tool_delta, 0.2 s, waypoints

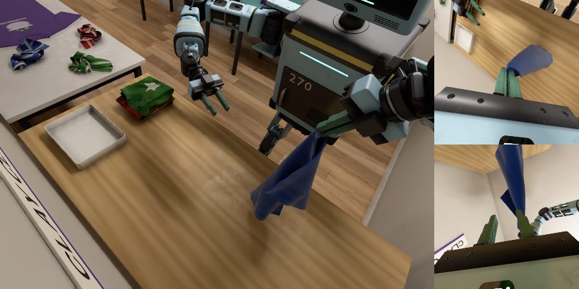R 59 514 559, 52 21 -83, 85 0 53, 39. L 253 328 321, -39 86 32, 77 50 -39, 3. Base. Camera 844, 8 78 62, 100 -10 0

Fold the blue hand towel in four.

R500500500 L500500500500500500502 B500500500
